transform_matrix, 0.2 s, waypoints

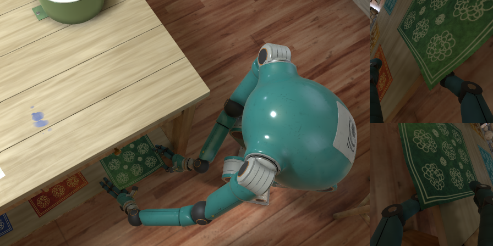R 500 103 231, 81 -6 -58, 41 -65 64, 57, tips 0 -2 141, 12 68 149, -12 76 145. L 658 267 231, 54 -59 -60, -75 -2 -66, 76, tips 0 8 145, 12 -82 143, -12 -90 138. Camera 390 662 2124, 2 -38 -92, -97 -22 7
right matrix: 0.417 0.409 0.812 0.500 0.758 -0.649 -0.063 0.103 0.501 0.641 -0.581 0.231; gripper: 0.057; thumb: 0.000 -0.002 0.141; index: 0.012 0.068 0.149; middle: -0.012 0.076 0.145
left matrix: -0.376 -0.750 0.544 0.658 -0.808 -0.023 -0.589 0.267 0.454 -0.661 -0.597 0.231; gripper: 0.076; thumb: 0.000 0.008 0.145; index: 0.012 -0.082 0.143; middle: -0.012 -0.090 0.138

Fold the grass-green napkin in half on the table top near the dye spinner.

right matrix: 0.416 0.410 0.812 0.500 0.762 -0.644 -0.065 0.102 0.496 0.646 -0.581 0.230; gripper: 0.044; index: 0.012 0.047 0.153; middle: -0.012 0.068 0.146
left matrix: -0.376 -0.749 0.546 0.658 -0.811 -0.019 -0.585 0.267 0.449 -0.662 -0.600 0.230; middle: -0.012 -0.089 0.139
